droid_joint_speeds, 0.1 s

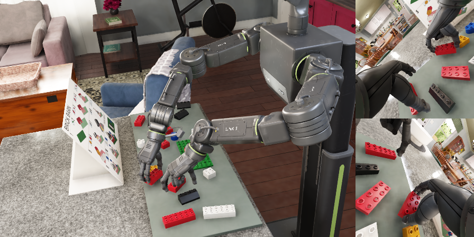R joints 82 1 -102 59 75 -41 25, 611 116 53, 0 0 -100, 74 67 0, 58, tips 13 5 105, 20 75 106, 6 76 105, -8 33 52, -18 33 47. L joints 103 57 -122 112 50 -51 73, 542 246 92, 0 0 -100, -100 1 0, 77, tips 13 6 104, 20 -84 105, 6 -84 105, -8 -34 56, -18 -33 50. Torso joints 811. Base. Camera 670 1156 853, -13 -86 -50, -97 21 -9

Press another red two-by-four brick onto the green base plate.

[0.18, 0.74, -0.12, 1.51, -1.08, -0.59, 1.81, 0.47, -0.001, -0.031, 0.011, 0.000, 0.019, -0.009, 0.001, 0.020, 0.000, 0.000, -0.001, -0.015, 0.008, 0.011, -0.019, 0.00, 0.00, 0.00, 0.00, 0.00, 0.00, 0.00, 0.04, 0.000, 0.000, 0.000, 0.000, 0.000, 0.000, 0.000, 0.000, 0.000, 0.000, 0.000, 0.000, 0.000, 0.000, 0.000, 0.000, 0.000, 0.000, 0.00]
